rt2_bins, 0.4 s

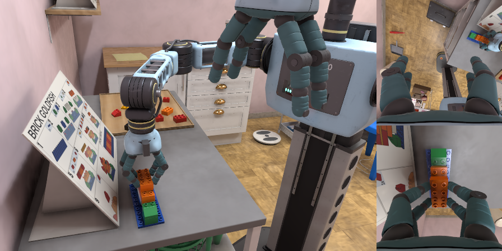R 568 -127 86, -1 2 -100, -94 33 1, 25, tips 19 -21 130, 19 20 130, -19 20 130, -19 -21 131. L 558 165 407, 0 0 -100, 0 -100 0, 112, tips 19 66 131, 19 -66 131, -19 -66 131, -19 66 131. Base. Camera 837 367 511, -56 -69 -45, -79 61 4

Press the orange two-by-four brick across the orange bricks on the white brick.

0 128 129 123 127 129 128 232 128 129 127 128 129 129 128 128 129 128 128 128 127 128 128 128 128 128 0 128 128 128 128 128 128 128 128 128 128 128 128 128 128 128
